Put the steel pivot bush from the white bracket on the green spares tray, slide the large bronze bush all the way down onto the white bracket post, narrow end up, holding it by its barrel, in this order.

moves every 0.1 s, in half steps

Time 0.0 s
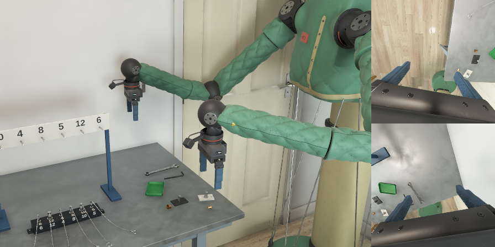C522 R442672703500600500466500594110e538663773 L522666547500600501466499594110e647628532

R502498504 L502496504500500500460
L502500511500500500460
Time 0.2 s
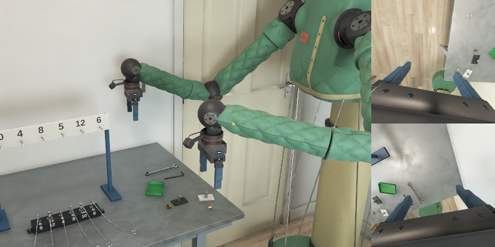C522 R442672703500600500466500594110e538663773 L522666548500600501466499594095e647628532

L503506521500500500460
L503518541500498500460
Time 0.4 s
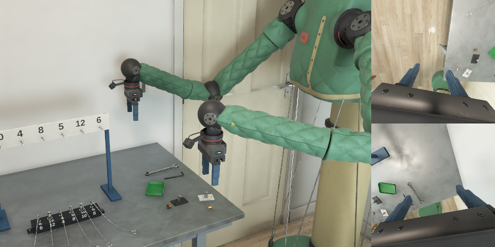C522 R442672703500600500466500594110e538663773 L522668550500600501466499594056e647629533

L503532563500496500462
L502542582499496502500
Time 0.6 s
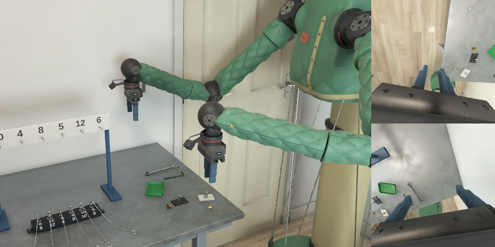C522 R443672703500600500466500594110e538663773 L522672558500600501464499593028e646631534

L503548594499496502500
L504550597500496500500
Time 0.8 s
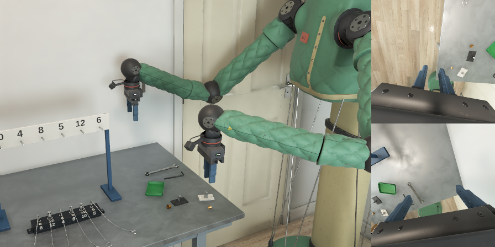C522 R442672703500600500466500594110e538663773 L522676565500600500463500593028e646636537

L504550597500496500500
L505554600500496500500
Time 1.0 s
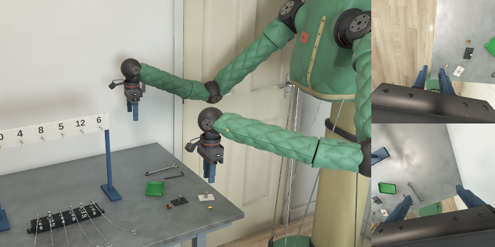C522 R442672703500600500466500594110e538663773 L523684578500600500461500592028e644641541

L504550597500496500500
L503552599500496500500
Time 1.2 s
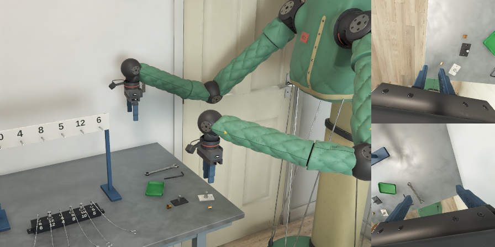C522 R442672703500600500466500594110e538663773 L523690588500600500460500592028e642646545

L502550596500496500500
L505552600500496500500e470544547
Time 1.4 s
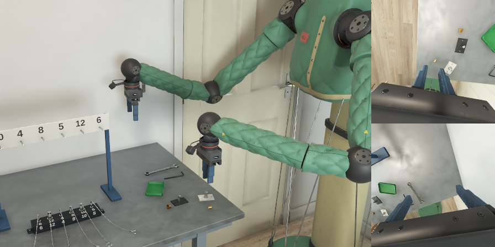C522 R442672703500600500466500594110e538663773 L523695599500600500458500591028e640650549

L505554600500496500500e470542547
L503556594499494502500
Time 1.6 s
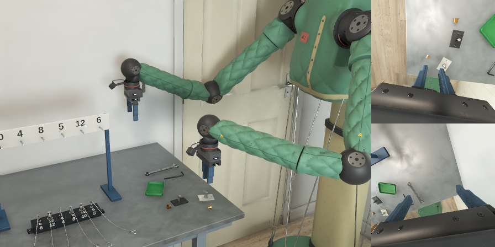C522 R442672703500600500466500594110e538663773 L523702609500600500457500590028e638655554

L505560585
R502496501 L504560568500496500500
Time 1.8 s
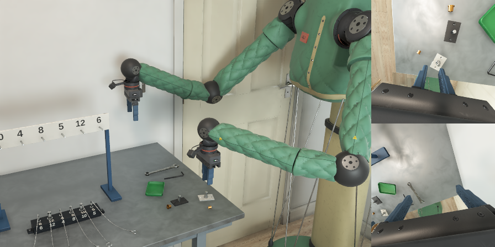C522 R442672703500600500466500594110e538663773 L524709618500600500456500590028e637659559

L501552544
L503534521
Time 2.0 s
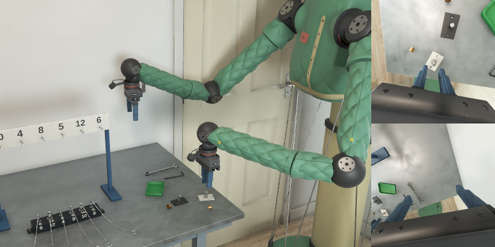C522 R442672703500600500466500594110e538663773 L524714622500600500455501589028e636663563

L503522509
L502508501
